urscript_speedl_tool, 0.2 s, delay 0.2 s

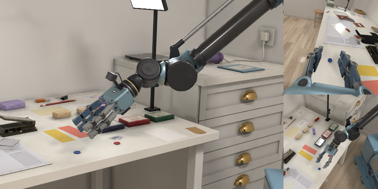R -150 408 1338, -70 57 -43, -52 0 85, 60. Camera 492, 1 22 97, 100 -3 0

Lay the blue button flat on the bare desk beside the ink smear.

speedl(in_tool([-0.009, 0.007, 0.020, 0.00, 0.00, 0.00]), a=5)
rq_move(127)
